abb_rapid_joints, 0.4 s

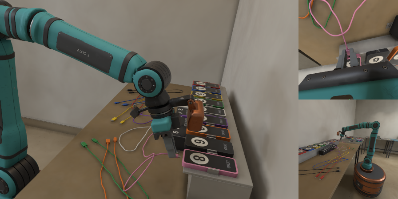R joints 22 -6 110 3 55 -9, 630 -222 119, 35 -9 -93, 25 97 0, 11. Camera 494 -807 513, 8 92 -37, 99 -5 10
MoveAbsJ [22.3,-5.7,109.5,3.3,55.2,-9.3], vmax, fine, tool0;
g_MoveTo 11.3;

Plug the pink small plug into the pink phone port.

MoveAbsJ [22.2,-4.7,108.4,3.3,55.2,-9.2], vmax, fine, tool0;
g_MoveTo 0.0;
